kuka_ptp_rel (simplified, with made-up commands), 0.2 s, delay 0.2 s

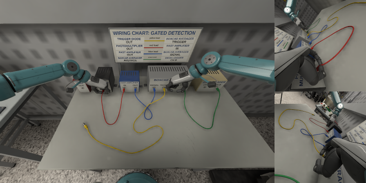R joints 99 47 -106 82 125 -50 -62, 549 -206 75, 0 0 -100, 17 99 0, 8, tips 18 31 107, 18 63 108, 7 43 74. L joints 89 44 -97 76 119 -49 -73, 573 202 34, 15 1 -99, -6 100 0, 0, tips 18 -37 106, 21 -53 108, 7 -45 63. Torso joints 246. Base. Head 0 49. Camera 170 0 517, 65 0 -76, 0 -100 0

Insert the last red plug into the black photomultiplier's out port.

R: PTP_REL {A1 -0.02, A2 -0.05, A3 0.01, A4 -0.08, A5 0.02, A6 -0.02, A7 -0.03}
L: PTP_REL {A1 -0.14, A2 -1.34, A3 0.65, A4 -2.53, A5 0.52, A6 -1.07, A7 -1.00}
L: SET_thumb({thumb_x -0.3, thumb_y -1.1, thumb_z -0.5})
L: SET_index({index_x -0.3, index_y 1.1, index_z -0.4})
